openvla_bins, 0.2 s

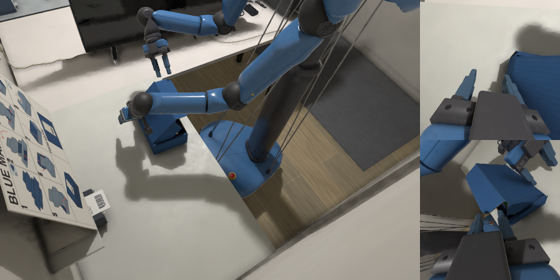R -190 -275 1179, 28 95 17, -95 24 21, 34. L -332 -90 1183, -47 16 87, 82 -29 49, 60. Base. Camera 1877, 11 -51 -85

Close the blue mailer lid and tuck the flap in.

131 128 116 157 85 145 110 128 128 128 128 128 128 163 128 128 128
